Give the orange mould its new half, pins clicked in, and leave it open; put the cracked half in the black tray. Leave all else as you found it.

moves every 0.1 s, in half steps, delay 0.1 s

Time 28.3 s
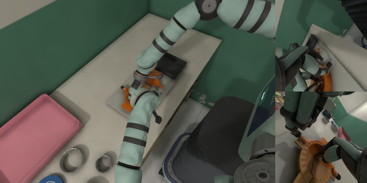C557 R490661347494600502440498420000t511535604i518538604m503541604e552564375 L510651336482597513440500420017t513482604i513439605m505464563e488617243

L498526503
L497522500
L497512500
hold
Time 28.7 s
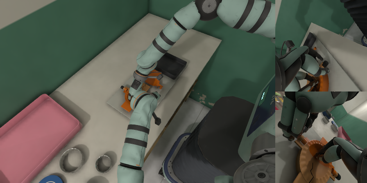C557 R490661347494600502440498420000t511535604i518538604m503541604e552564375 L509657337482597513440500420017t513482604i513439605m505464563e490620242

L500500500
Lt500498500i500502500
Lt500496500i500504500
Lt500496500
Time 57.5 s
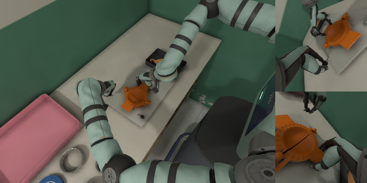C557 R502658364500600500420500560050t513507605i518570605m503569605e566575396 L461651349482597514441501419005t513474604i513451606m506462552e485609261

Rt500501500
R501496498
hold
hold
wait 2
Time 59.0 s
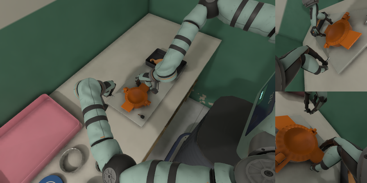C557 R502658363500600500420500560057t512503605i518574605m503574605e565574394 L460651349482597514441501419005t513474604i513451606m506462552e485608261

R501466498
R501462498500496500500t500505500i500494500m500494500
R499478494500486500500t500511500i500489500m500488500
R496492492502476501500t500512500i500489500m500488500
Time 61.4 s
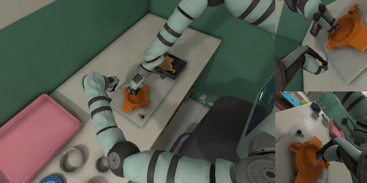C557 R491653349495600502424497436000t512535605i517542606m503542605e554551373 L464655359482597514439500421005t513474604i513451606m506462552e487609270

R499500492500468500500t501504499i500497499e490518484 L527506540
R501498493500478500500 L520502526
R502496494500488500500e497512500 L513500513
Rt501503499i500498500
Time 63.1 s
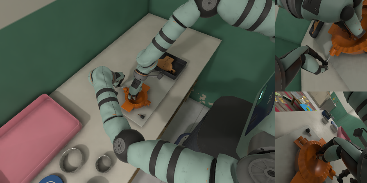C557 R491660347495600502440499420000t512535604i518542606m503542605e552560373 L469657367483598513438500422005t513474604i513451606m506462552e490609278

R503514500
R504520501
R503526502
R505528504
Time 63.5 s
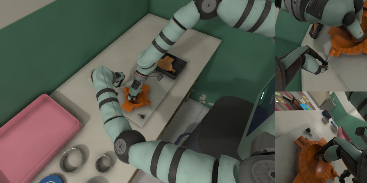C557 R490661346494600502440498420000t511534605i518540605m503542605e552563374 L470657366483597514437500422005t513474604i513451606m506462552e490609278

R505528504
Rt502510497i499497499m500498499
Rt502513495i499496498
Ri499495498
Rt503512496i499496498
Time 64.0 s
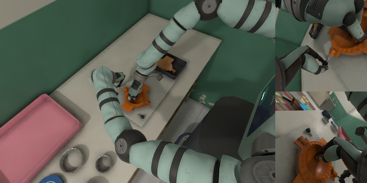C557 R490661346494600502440498420000t511534605i518539604m503541605e552563373 L470657366483597514437500422005t513474604i513451606m506462552e490609278

hold
R503528505
hold
hold
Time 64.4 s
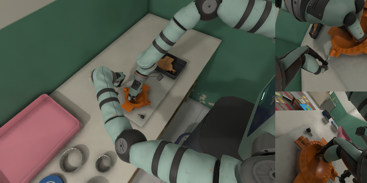C557 R491661347494600502440498420000t510536604i517538604m503542604e552563373 L470657366482597514437500422005t513474604i513451606m506462552e490609279

hold
L498498503
L495500503
L495502503
L498500503
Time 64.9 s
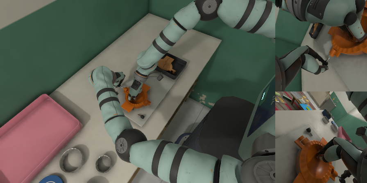C557 R491661347494600502440498420000t510536604i517538604m503542604e552563373 L470657366482597514437500422005t513474604i513451606m506462552e491609279

hold
hold
L504500498500502500500
L511500493500504500500
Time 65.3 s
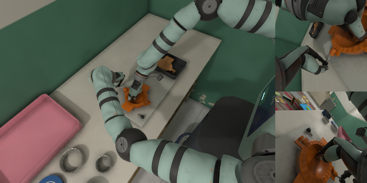C557 R490661347494600502440498420000t510536604i517538604m503542604e552563373 L469657367482597514437500422005t513474604i513451606m506462552e491609279

L513500490500504500500
L513500490
L509500495
L504500498
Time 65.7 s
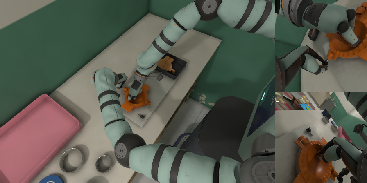C557 R490661347494600502440498420000t510536604i517538604m503542604e552563373 L472657364482597515435500424005t514474604i513451606m506462552e490610276

L503500500t500490497
hold
L500500500
hold
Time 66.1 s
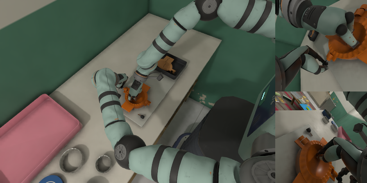C557 R490661347494600502440498420000t510536604i517538604m503542604e552563373 L473657364482597514435500424004t513474604i513451605m506462552e490611275

hold
L500500500t502483494i503517493m500500501
L501500498t503474489i505526487
L502500497t503474488i505527486
L504500495t504473488i506528485
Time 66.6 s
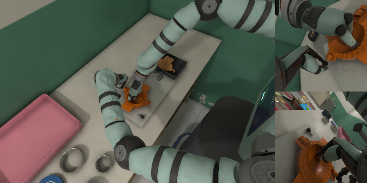C557 R491661347494600502440498420000t510536604i517538604m503542604e552563373 L473657364482597515435500424003t512472604i513451605m506462553e490611274

L506500492t504474488
L507500491
L507500491m500500499
L507502491
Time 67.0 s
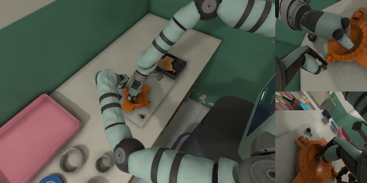C557 R490661347494600502440498420000t510536604i517538604m503542604e552563373 L474657363482597515436500424002t511471603i513451606m506462553e489612273

L506502492
hold
hold
L496500502t505481493i505522490
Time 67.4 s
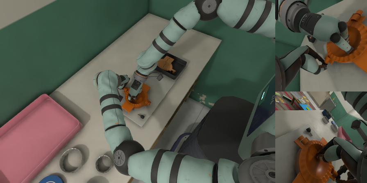C557 R490661347494600502440498420000t510536604i517538604m503542604e552563373 L475657362482597515436500424002t511471603i513451606m506462552e489612271

L492500504t501493498i501508497
L493502502t499500500i500499500
Lt498501500i500499500
Lt499502500i500499500
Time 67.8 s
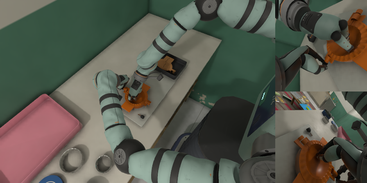C557 R490661347494600502440498420000t510536604i517538604m503542604e552563373 L475657362483597514435500424005t512473604i513449606m506462552e489612272

L496496502t499502500i500499500
L497478500t500506499i500494499m500500501
L496460492t501509500i500490499m500500502
L492462458t501507500i500492499m500501506
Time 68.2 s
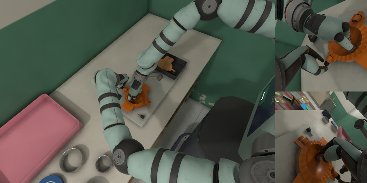C557 R490661347494600502440498420000t510536604i517538604m503542604e552563373 L474654362483597514435500424010t511476604i513445605m506462553e489611272

L486474422t501504501i500496500
L490488400m499500505
L503498397498500496500m499500505
L531506412492498488500
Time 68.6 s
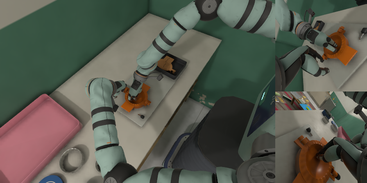C557 R490661347494600502440498420000t510536604i517538604m503542604e552563373 L473649344482597515436500423018t512482604i513439605m505463559e485610256

L558510431485494480500
L576514450482492478500
L583518464482494478500
L568514475485496480500
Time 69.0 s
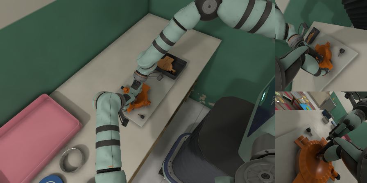C557 R490661347494600502440498420000t510536604i517538604m503542604e552563374 L486651330494600505439500421018t512482605i513439605m505463562e485610241

L548510485488498486500
L525504494
L508502499498500496500
hold
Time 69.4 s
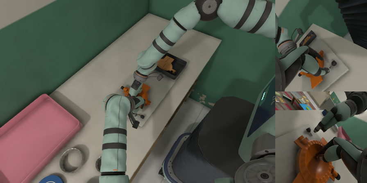C557 R490661347494600502440498420000t510536604i517538604m503542604e552563373 L496653326502600499441500420018t512482605i513439605m505463562e485611238

hold
hold
L511512493498504499500
L522524485498508499500
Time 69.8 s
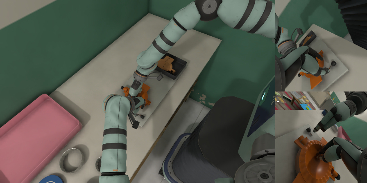C557 R490661347494600502440498420000t510536604i517538604m503542604e552563373 L496653326502600498441500420018t512482605i513439605m505463562e486611238

L521530483500506500500
L513532490500504500500
L505528497
L502518501
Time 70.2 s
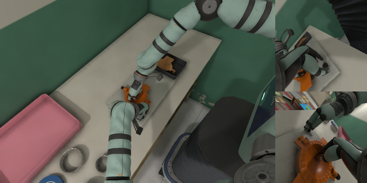C557 R490661347494600502440498420000t510536604i517538604m503542604e552563373 L500659323503600498437500422018t512482605i513439605m505463562e488614236

L500510503
hold
hold
Lt500497500i499502500
Lt501495500i500504500
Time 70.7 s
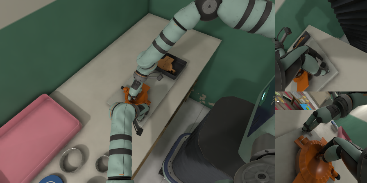C557 R490661347494600502440498420000t510536604i517538604m503542604e552563373 L500662323503600498437500422018t512482605i513439605m505463562e489615236

Lt500495500i500505500
Lt500495500i500505500
Lt500496500i500505500
Lt500496500i500505500
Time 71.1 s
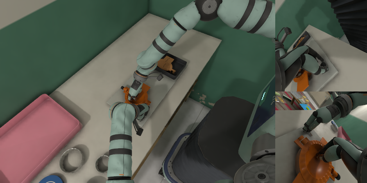C557 R490661347494600502440498420000t510536604i517538604m503542604e552563373 L500662323503600498437500422010t513476605i513444605m505463562e489615236

Lt500496500i500505500
Lt500496500i501505500
Lt500499500i500502500
Lt500496498i500505498
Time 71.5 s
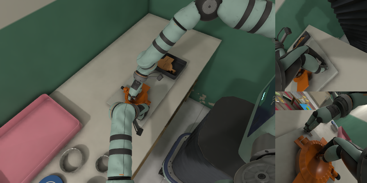C557 R490661347494600502440498420000t510536604i517538604m503542604e552563373 L500662323503600498437500422005t513473605i513448606m505463562e489615236

Lt501491497i501509497m500500497
Lt501489496i502511496
L499496502i502510497
L499486502t501489497m500500497
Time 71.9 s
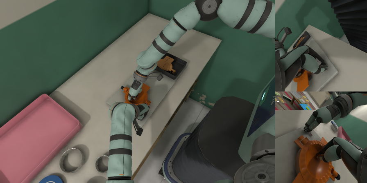C557 R490661347494600502440498420000t510536604i517538604m503542604e552563373 L500662323503600498437500422004t513473604i513449605m505463560e489615236

L502476501
L518476507505500507500m500500497
L535482510512498514500
L548492513517496521500i501511496m500500498
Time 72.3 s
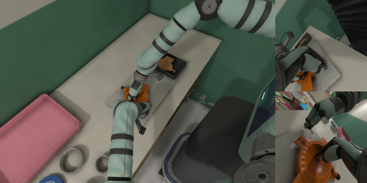C557 R490661347494600502440498420000t510536604i517538604m503542604e552563373 L503658324499600501437500422004t513472604i514449605m505463557e488614235

L554502515518494522500
L549502521515496517500t501490497m500500498
L537500527511498512500
L522500527505498507500m500500498
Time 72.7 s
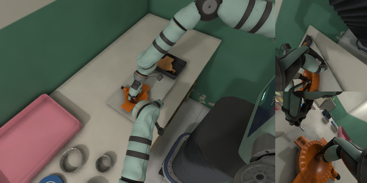C557 R490661347494600502440498420000t510536604i517538604m503542604e552563373 L513657328484598512440500420004t513472604i513449605m505463555e491619234

L511500522
L504500514
hold
hold
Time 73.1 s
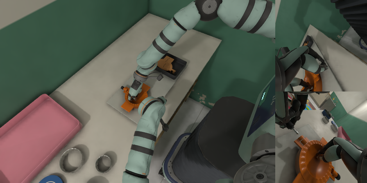C557 R490661347494600502440498420000t510536604i517538604m503542604e552563373 L516658331482597513440500420004t513472604i513449605m505463553e492622238

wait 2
L496500505503506502500
L492500507503508505500
L488500508502506504500
L486500512
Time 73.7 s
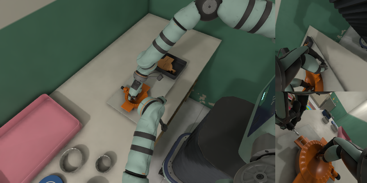C557 R490661347494600502440498420000t510536604i517538604m503542604e552563373 L515658332481597515438500422004t513472604i513449605m505463553e492622238

L486500512
L490498510
L492498507
L493500505
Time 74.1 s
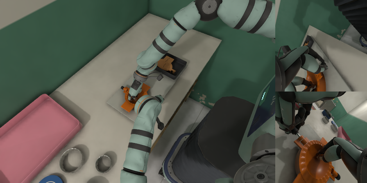C557 R490661347494600502440498420000t510536604i517538604m503542604e552563373 L512658334480597516437500422004t513472604i513449605m505463553e492621240

hold
hold
hold
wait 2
L498498503t501482493i503517493
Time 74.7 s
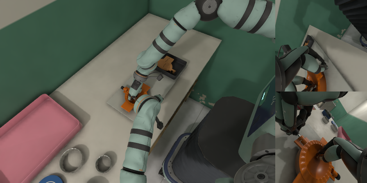C557 R490661347494600502440498420000t510536604i517538604m503542604e552563373 L512658334480597516437500422004t514472604i513450605m505463553e491621240

L496498505t502474488i505525487
L492498507t502473488i505526487
L488500506t502473488
L485500506
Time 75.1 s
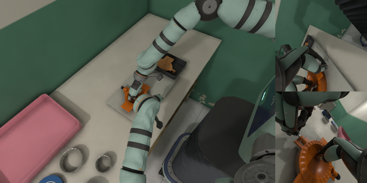C557 R490661347494600502440498420000t510536604i517538604m503542604e552563373 L511657335480597516437500422003t514472604i514450605m505463553e491621240

L484500508
L485500509
L485500509
hold
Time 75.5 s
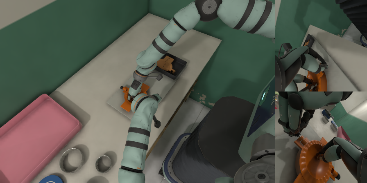C557 R490661347494600502440498420000t509536604i517538604m503542604e552564373 L510658336481597516437500423002t515471604i514450605m505463553e491620241

hold
hold
hold
L498500499t500486495i502515494
L504500495t501500500i500501500
